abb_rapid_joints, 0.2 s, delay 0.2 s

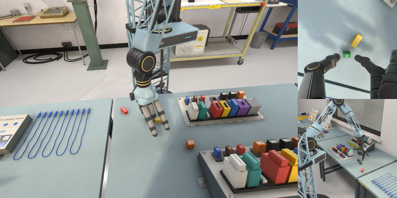R joints 13 41 -28 120 47 28 -81, 530 -329 50, 7 0 -100, 100 6 7, 43, tips 0 -34 176, 30 124 157, 0 33 178, -30 125 157. Torso joints 518. Camera 964 -509 585, -67 30 -68, 44 90 -3
MoveAbsJ [13.0,40.6,-28.1,119.5,47.2,28.1,-81.2], vmax, fine, tool0;
g_MoveTo 43.1;
Set_thumb [0.0,-33.9,176.0];
Set_index [30.3,124.3,157.2];
Set_middle [0.0,32.5,178.2];
Set_ring [-30.3,124.5,157.0];
Set_torso [517.5];

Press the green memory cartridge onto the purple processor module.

MoveAbsJ [14.5,42.1,-26.2,119.4,48.8,26.4,-82.3], vmax, fine, tool0;
g_MoveTo 34.5;
Set_thumb [0.0,-30.3,176.3];
Set_index [30.3,124.7,156.4];
Set_middle [0.0,27.9,178.0];
Set_ring [-30.3,125.5,157.0];
